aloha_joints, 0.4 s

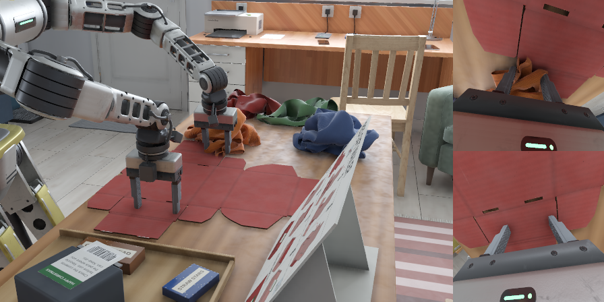R joints 79 37 -109 102 76 -66 -7, 406 -140 15, 1 3 -100, 97 -25 0, 80. L joints 84 27 -114 71 83 -70 -55, 526 215 20, 4 20 -98, -97 24 1, 50. Torso joints 416. Base. Camera 579 -1168 534, -2 93 -35, 100 2 1
[1.466, 0.468, -1.991, 1.247, 1.445, -1.219, -0.956, 0.46, 1.383, 0.650, -1.896, 1.783, 1.320, -1.146, -0.115, 0.72, 0.416, 0.000, 0.000, 0.000]

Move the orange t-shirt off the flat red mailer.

[1.464, 0.471, -1.991, 1.250, 1.437, -1.210, -0.951, 0.31, 1.377, 0.649, -1.899, 1.777, 1.316, -1.140, -0.118, 0.72, 0.416, 0.000, 0.000, 0.000]
